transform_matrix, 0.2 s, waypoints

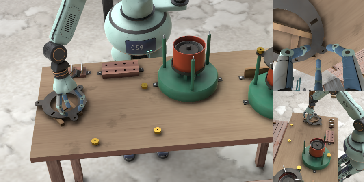R 490 -317 51, 22 11 -97, 88 41 25, 51, tips 0 -33 146, 29 17 147, -30 17 147. Base. Camera 1838 -93 1289, -75 2 -66, 8 100 -5
matrix: -0.422 0.878 0.225 0.490 0.907 0.408 0.109 -0.317 0.004 0.250 -0.968 0.051; gripper: 0.051; thumb: 0.000 -0.033 0.146; index: 0.029 0.017 0.147; middle: -0.030 0.017 0.147
base: 0.000 0.000 0.000

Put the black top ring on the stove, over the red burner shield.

matrix: -0.422 0.878 0.225 0.490 0.906 0.408 0.109 -0.317 0.004 0.250 -0.968 0.041
